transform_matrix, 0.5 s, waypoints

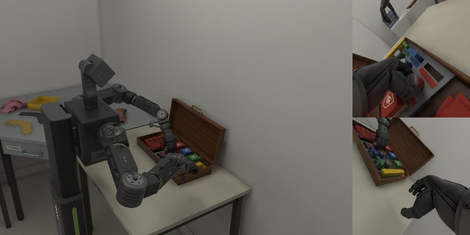R 371 -316 147, 19 9 -98, 89 41 21, 43, tips 12 12 104, 18 67 105, 3 68 105, -11 68 102, -24 69 92. L 499 68 58, 0 0 -100, 12 99 0, 29, tips 13 -20 104, 18 -61 105, 4 -62 105, -10 -56 102, -23 -58 92. Base. Camera -394 -1358 1048, 50 75 -42, 84 -55 2
right matrix: -0.420 0.888 0.189 0.371 0.908 0.411 0.086 -0.316 -0.001 0.208 -0.978 0.147; gripper: 0.043; thumb: 0.012 0.012 0.104; index: 0.018 0.067 0.105; middle: 0.003 0.068 0.105; ring: -0.011 0.068 0.102; little: -0.024 0.069 0.092
left matrix: -0.993 0.119 -0.002 0.499 0.119 0.993 0.002 0.068 0.002 0.001 -1.000 0.058; gripper: 0.029; thumb: 0.013 -0.020 0.104; index: 0.018 -0.061 0.105; middle: 0.004 -0.062 0.105; ring: -0.010 -0.056 0.102; little: -0.023 -0.058 0.092
base: 0.000 0.000 0.000

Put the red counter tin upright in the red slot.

right matrix: -0.420 0.888 0.189 0.371 0.908 0.411 0.087 -0.316 -0.001 0.208 -0.978 0.147; gripper: 0.044; index: 0.017 0.067 0.105; ring: -0.011 0.067 0.102
left matrix: -0.993 0.119 -0.002 0.499 0.119 0.993 0.003 0.068 0.003 0.003 -1.000 0.057; gripper: 0.037; thumb: 0.013 -0.015 0.104; index: 0.018 -0.065 0.106; middle: 0.004 -0.064 0.105; ring: -0.010 -0.060 0.102; little: -0.023 -0.061 0.092
